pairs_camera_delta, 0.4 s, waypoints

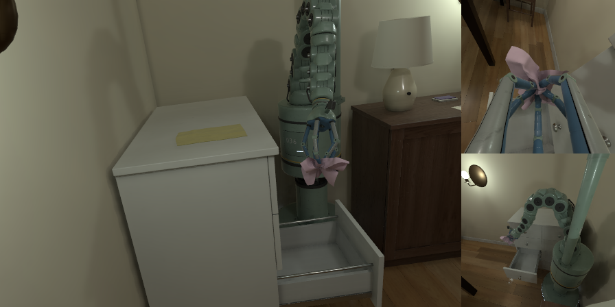R 273 35 993, -14 91 -39, -65 22 73, 4, tips 0 -7 189, 9 -3 189, 5 6 189, -6 8 189, -9 -3 189. Camera 910, -12 -93 -35

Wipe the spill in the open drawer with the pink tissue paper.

position x=-31 y=-87 z=-43 rotation rx=-3.2 ry=+2.9 rz=-1.4 grip=+10 thumb thumb_x=+0 thumb_y=+15 thumb_z=-7 index index_x=-24 index_y=+8 index_z=-12 middle middle_x=-14 middle_y=-20 middle_z=-12 ring ring_x=+14 ring_y=-20 ring_z=-12 little little_x=+24 little_y=+8 little_z=-12
